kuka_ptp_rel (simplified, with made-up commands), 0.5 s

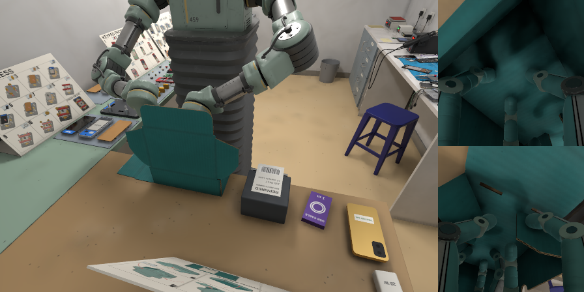R joints 49 18 -68 90 91 -106 -81, 461 -25 40, -3 18 -98, -100 4 4, 44, tips 0 -30 147, 26 15 146, -26 15 147. L joints 76 21 -115 90 95 -72 -90, 470 98 18, 0 0 -100, 99 -11 0, 43, tips 0 30 147, 26 -15 147, -25 -15 147. Torso joints 485. Base. Camera 984 330 555, -75 -26 -61, -30 95 -4

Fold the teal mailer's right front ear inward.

R: PTP_REL {A1 -10.30, A2 2.45, A3 13.11, A4 -2.53, A5 11.93, A6 12.09, A7 -31.62}
R: GRIP(42.7)
L: PTP_REL {A1 0.06, A2 0.06, A3 0.00, A4 0.11, A5 0.02, A6 -0.03, A7 0.04}
L: GRIP(53.3)
L: SET_thumb({thumb_x 0.0, thumb_y -0.6, thumb_z -0.1})
L: SET_middle({middle_x -1.1, middle_y -0.1, middle_z 0.0})
